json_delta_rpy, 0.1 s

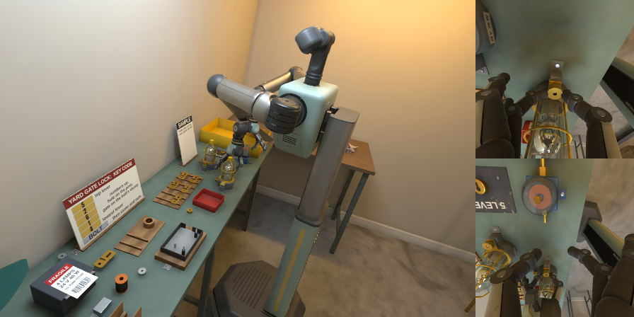R 366 -237 144, -5 16 -98, -96 -27 1, 41, tips 0 -30 145, 23 103 129, 0 29 146, -23 103 129. L 360 -49 67, -5 17 -98, -96 -26 0, 20, tips 0 20 144, 23 -77 145, 0 -18 146, -23 -78 145. Base. Camera -190 1159 824, 35 -82 -46, -87 -47 16

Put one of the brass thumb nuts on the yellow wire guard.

{"left": {"position": {"x": -0.1, "y": -0.1, "z": 1.5}, "middle": {"middle_x": 0.0, "middle_y": -1.1, "middle_z": 0.1}}}
